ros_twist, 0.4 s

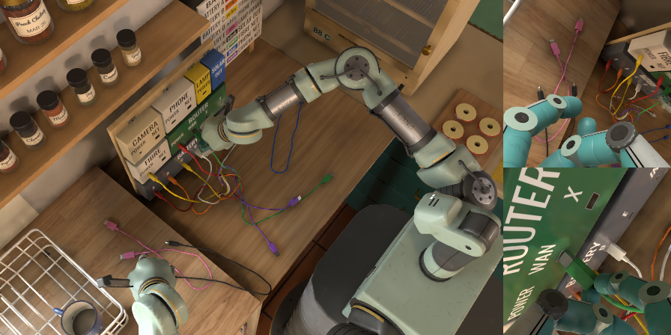R 661 -19 164, 58 5 -82, -82 1 -58, 23, tips 0 29 102, 5 13 145, -12 11 147. L 486 338 298, 58 -27 -77, 70 -32 64, 20, tips 0 -28 100, 12 -7 146, -11 -7 146. Base. Camera 148 435 1333, 27 -36 -89, -77 -64 2

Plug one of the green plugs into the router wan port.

right_twist: {linear: {x: -0.004, y: 0.001, z: 0.000}, angular: {x: 0.00, y: 0.00, z: 0.00}}
right_gripper: {position: 0.005}
right_thumb: {thumb_x: 0.000, thumb_y: 0.000, thumb_z: 0.000}
right_index: {index_x: -0.001, index_y: 0.006, index_z: 0.001}
right_middle: {middle_x: 0.000, middle_y: 0.000, middle_z: 0.000}
left_twist: {linear: {x: -0.002, y: 0.001, z: 0.001}, angular: {x: 0.00, y: 0.00, z: 0.00}}
left_gripper: {position: 0.021}
left_thumb: {thumb_x: 0.000, thumb_y: -0.001, thumb_z: 0.006}
left_index: {index_x: 0.000, index_y: 0.000, index_z: 0.000}
left_middle: {middle_x: 0.000, middle_y: 0.000, middle_z: 0.000}
cmd_vel: {linear: {x: 0.000, y: 0.000}, angular: {z: 0.000}}
